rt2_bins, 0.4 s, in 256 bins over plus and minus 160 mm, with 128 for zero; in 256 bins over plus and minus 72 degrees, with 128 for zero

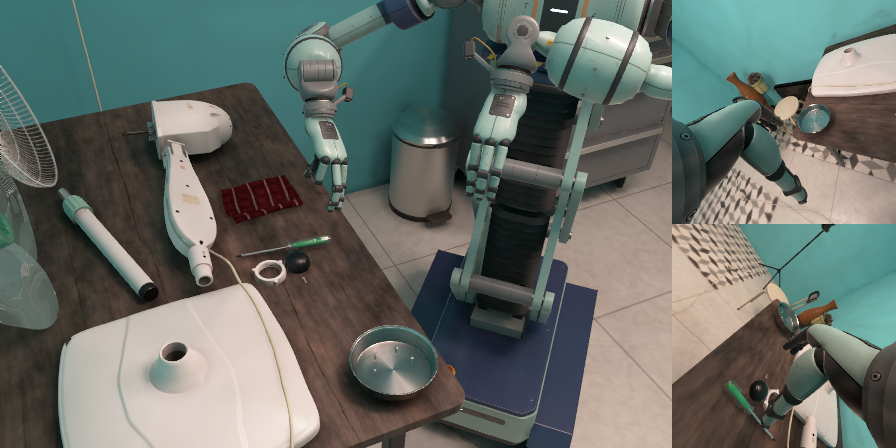R 487 -348 154, 26 -20 -94, 65 76 2, 96, tips 15 -12 123, 24 105 124, 6 106 125, -10 40 66. L 517 -42 298, 0 0 -100, -100 0 0, 96, tips 15 12 123, 21 -106 124, 4 -106 125, -13 -107 122. Camera 1496 97 982, -71 -29 -64, -38 93 0

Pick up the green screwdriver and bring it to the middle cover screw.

0 134 116 119 126 128 116 0 128 128 128 128 128 128 128 128 128 128 128 128 128 128 128 128 128 128 0 128 128 128 128 128 128 128 128 128 128 128 128
